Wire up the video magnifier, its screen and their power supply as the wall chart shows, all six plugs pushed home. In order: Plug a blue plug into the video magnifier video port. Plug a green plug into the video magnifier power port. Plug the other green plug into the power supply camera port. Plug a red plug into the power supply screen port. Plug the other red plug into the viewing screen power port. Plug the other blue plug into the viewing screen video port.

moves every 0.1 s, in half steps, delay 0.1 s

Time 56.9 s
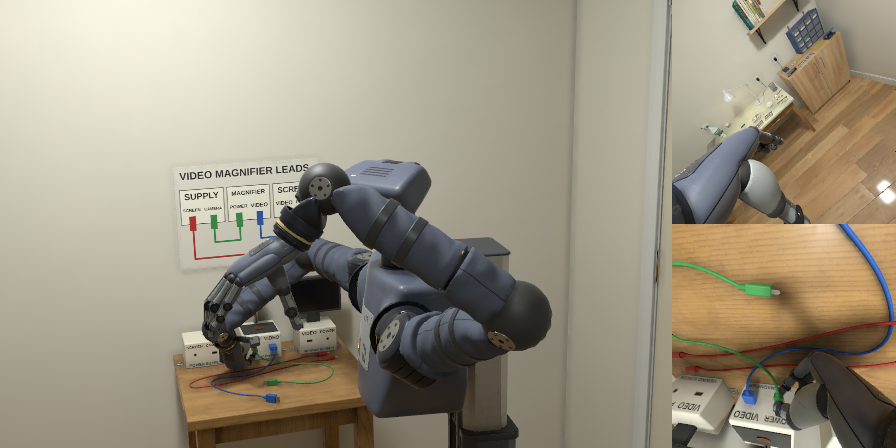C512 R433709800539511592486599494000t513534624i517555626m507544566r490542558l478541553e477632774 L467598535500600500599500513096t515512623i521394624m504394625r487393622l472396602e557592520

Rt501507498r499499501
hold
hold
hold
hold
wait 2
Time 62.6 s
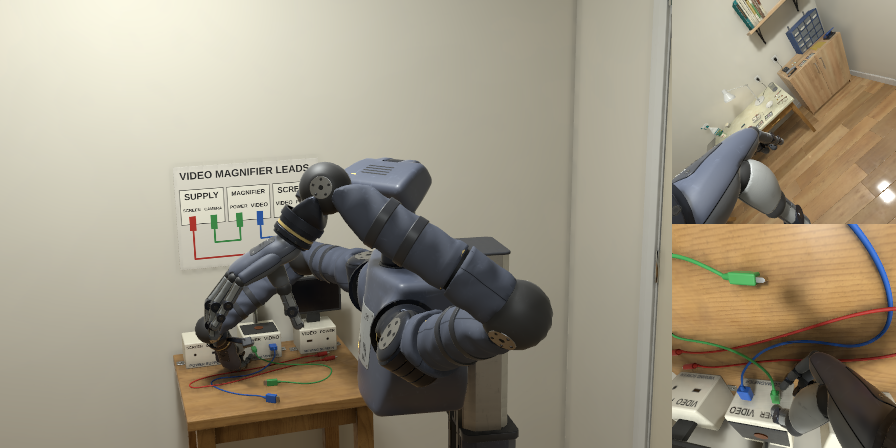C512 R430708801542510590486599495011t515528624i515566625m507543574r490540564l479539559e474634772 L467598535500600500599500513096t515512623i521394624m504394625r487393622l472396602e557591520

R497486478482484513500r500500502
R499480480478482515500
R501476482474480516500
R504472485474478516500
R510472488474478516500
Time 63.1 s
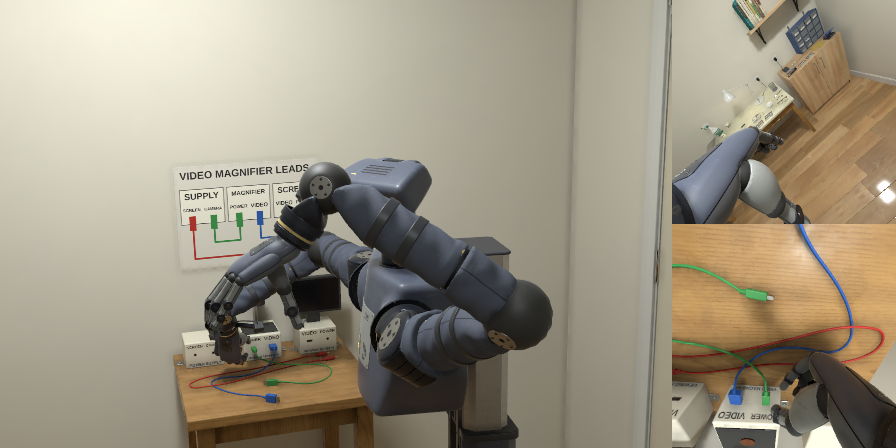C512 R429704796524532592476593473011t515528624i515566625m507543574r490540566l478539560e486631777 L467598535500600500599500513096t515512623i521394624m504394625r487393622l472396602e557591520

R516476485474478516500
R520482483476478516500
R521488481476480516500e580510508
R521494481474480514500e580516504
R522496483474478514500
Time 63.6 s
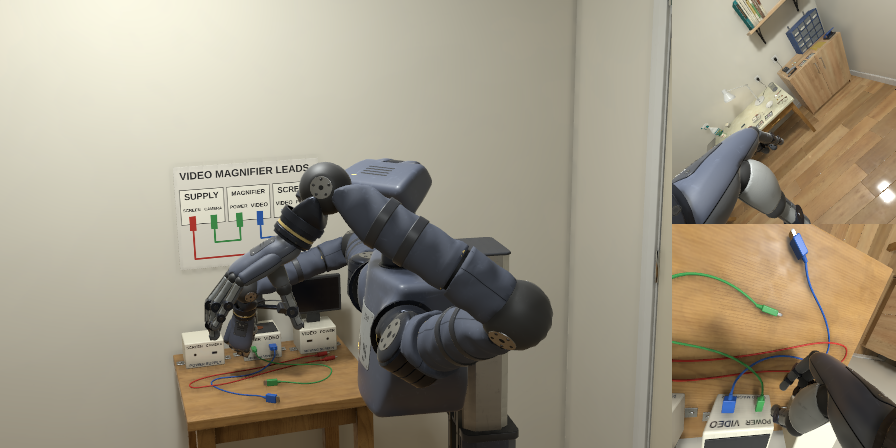C512 R432700790499555584471580447011t515528624i515566625m507543574r490540566l478539560e508631782 L467598535500600500599500513096t515512623i521394624m504394625r487393622l472396602e557591520

R522498483474478516500
R524500482474480516500
R521500481474480516500
R522502483474478516500
R522504483474478516500
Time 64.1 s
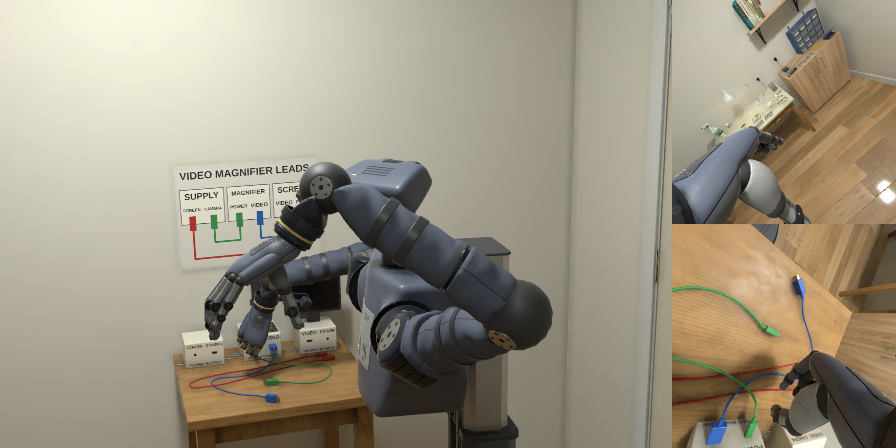C512 R437700784474571565474560424011t515528624i515566625m507543574r490540566l478539560e528634781 L467598535500600500599500513096t515512623i521394624m504394625r487393622l472396602e557591520

R522504483474478516500
R522504483474478516500
R520504485474478516500e544532481
R520506485474478516500
R520508483474478516500
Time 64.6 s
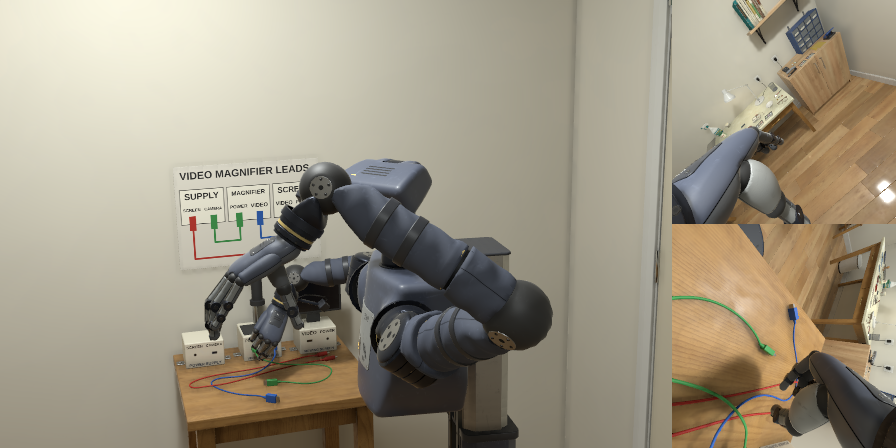C512 R442701779451578539484536408011t515528624i515566625m507543574r490540566l478539560e542640776 L467598535500600500599500513096t515512623i521394624m504394625r487393622l472396602e557591520

R520510483474478516500
R520510483474478516500
R520510483474478516500
R520510483474478516500
R520512485476478516500
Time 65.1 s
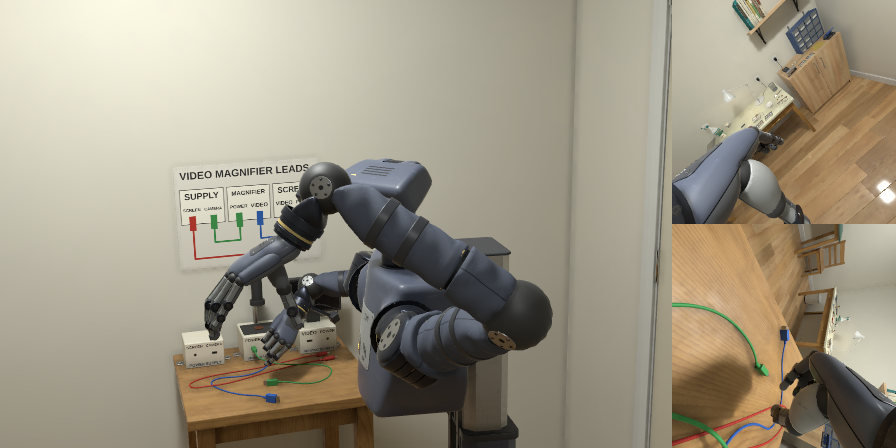C512 R447704773434575509500511401011t515528624i515566625m507543574r490540566l478539560e549650771 L467598535500600500599500513096t515512623i521394624m504394625r487393622l472396602e557591520

R518514485476478514500
R516514485476480514500
R514512486480482513500
R510510488485486510500
R507506493489492506500
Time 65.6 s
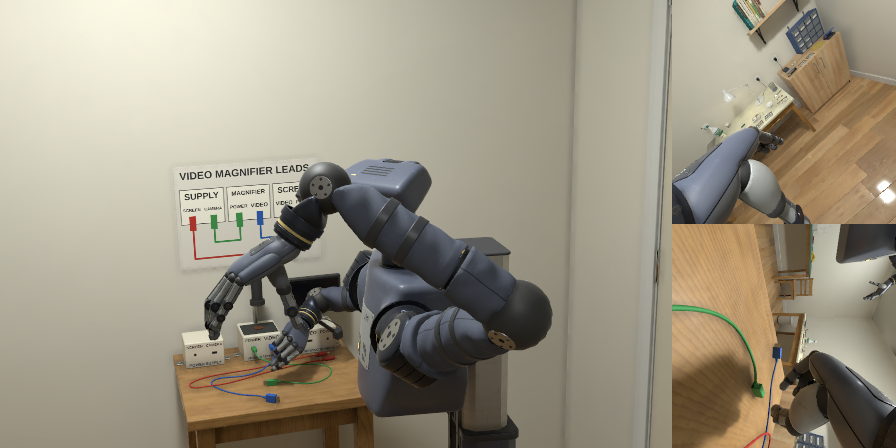C512 R451706768425564481518492402011t515528624i515566625m507543574r490540566l478539560e548659768 L467598535500600500599500513096t515512623i521394624m504394625r487393622l472396602e557591520

R505504495494496503500
R504502497498498500500
hold
hold
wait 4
R496512499
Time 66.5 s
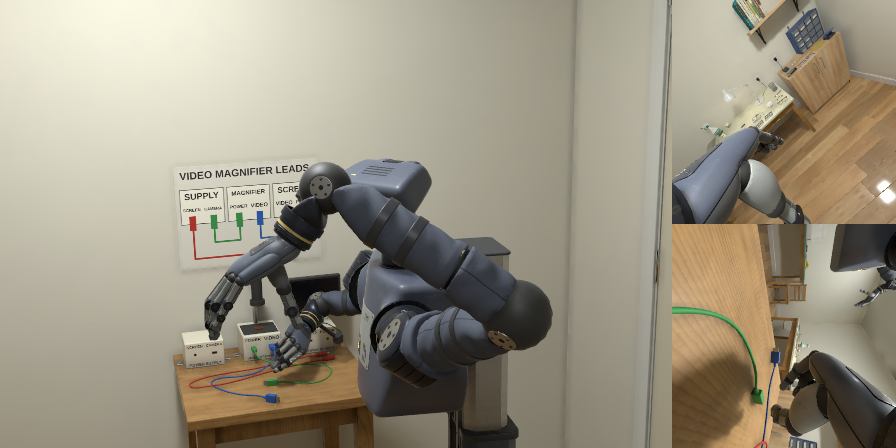C512 R452707767425562476521488403011t515528624i515566625m507543574r490540566l478539560e547661768 L467598535500600500599500513096t515512623i521394624m504394625r487393622l472396602e557591520

R492524499
R494534499500502500500
R496538499
R498532500
R500520500
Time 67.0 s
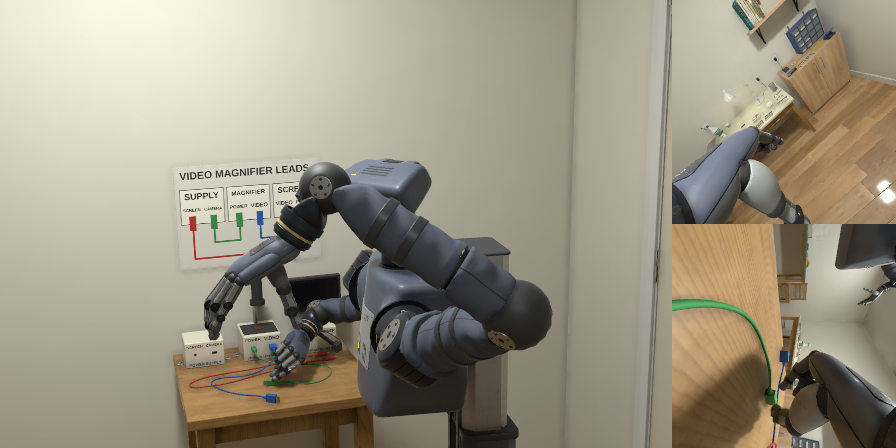C512 R450714766425562477520488403011t515528624i515566625m507543574r490540566l478539560e545663767 L467598535500600500599500513096t515512623i521394624m504394625r487393622l472396602e557591520

R500510500
hold
hold
Rt502503500i500497500
Rt501504500i500496500
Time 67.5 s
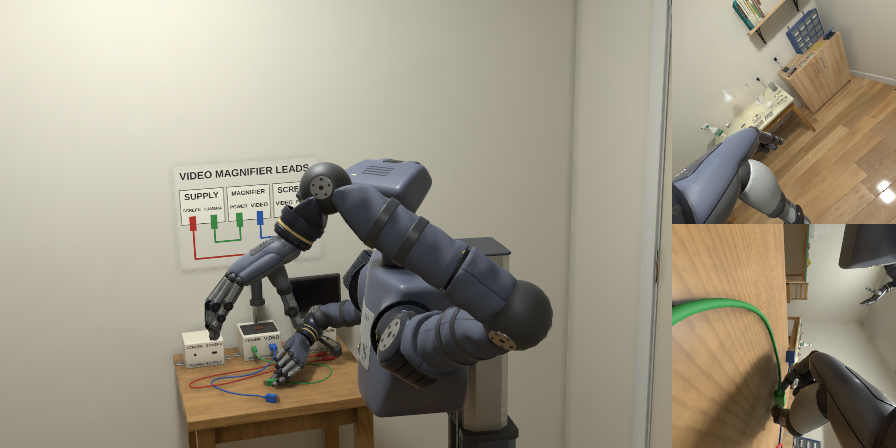C512 R450716767425562477520488403011t513528624i515566625m507543574r490540566l478539560e545664767 L467598535500600500599500513096t515512623i521394624m504394625r487393622l472396602e557591520

Ri500496500
Rt501504500i500496500
Rt502504500i501496500
Ri501496500
Rt502504500i501495500
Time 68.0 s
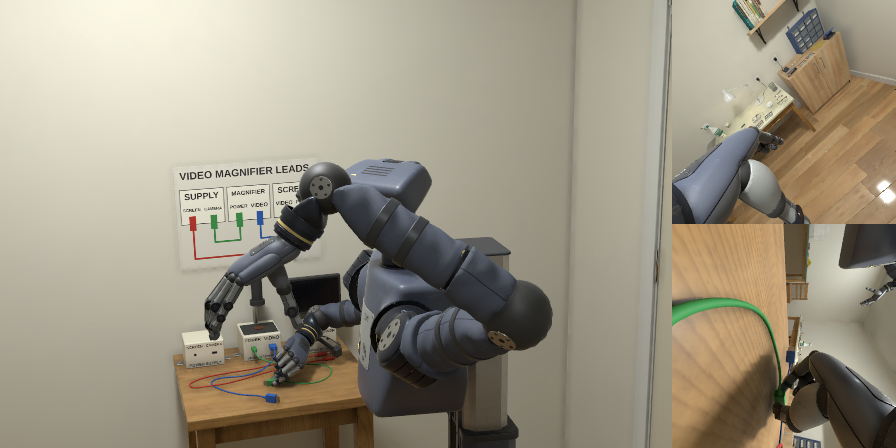C512 R450717767425562477520488403003t514533624i516560625m507543574r490540566l478539560e545664767 L467598535500600500599500513096t515512623i521394624m504394625r487393622l472396602e557591520

Rt501504500i500496500
Rt501500500i499500500
Rt502504499i501495498r500500499l501500499
Rt502508497i501491496m500500497r500500497l501500497
Rt502505498i501494498
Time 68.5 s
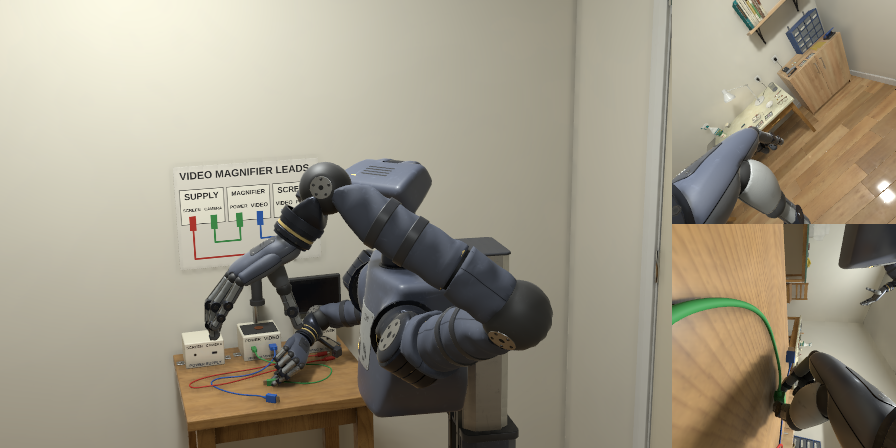C512 R450717767425562477520488403001t514534624i516557625m507543574r490540566l479539559e545664767 L467598535500600500599500513096t515512623i521394624m504394625r487393622l472396602e557591520

R500500500t502506499m500500497r500500497
R500492500500504500500t502506499m500500497r500500497l500500497
R500484500500508500500m500500497
R502476498500516500500m500500497r500501497
R501470496500526500500m500500497l500501499
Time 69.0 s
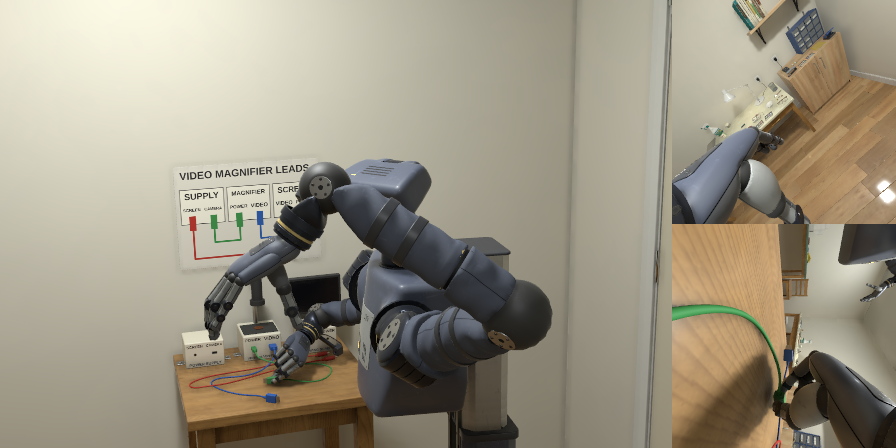C512 R450714767424562480516488402000t514535624i516557625m507543569r490540561l479539555e546664767 L467598535500600500599500513096t515512623i521394624m504394625r487393622l472396602e557591520

R501468496500532502500
R501468496500532502500
R500480498498522500500
R500492500
hold
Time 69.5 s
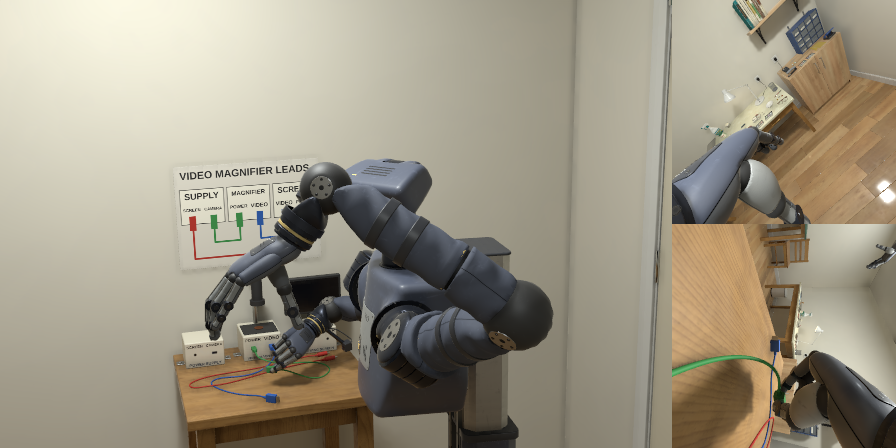C512 R450708766421562499492488401000t514535624i516557625m507544567r490541559l478540554e557663761 L467598535500600500599500513096t515512623i521394624m504394625r487393622l472396602e557591520

R500502500
hold
hold
R496488499507504495500t500506498m500501500r500501499l500501499
R488476502515510490500
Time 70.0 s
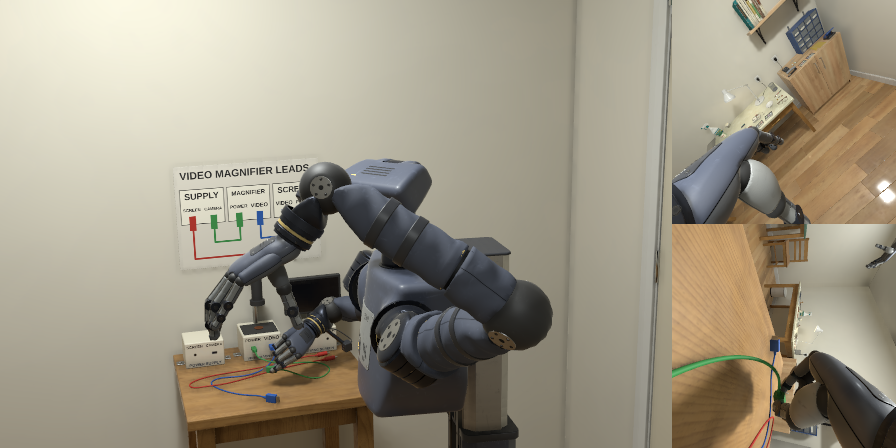C512 R450708767422562499492488401000t514535624i516557625m507544567r490541559l478540554e557663761 L467598535500600500599500513096t515512623i521394624m504394625r487393622l472396602e557591520

R482468503520514485500
R478464503523516480500
R475464506525518480500
R471466506525518480500
R467470507525518480500
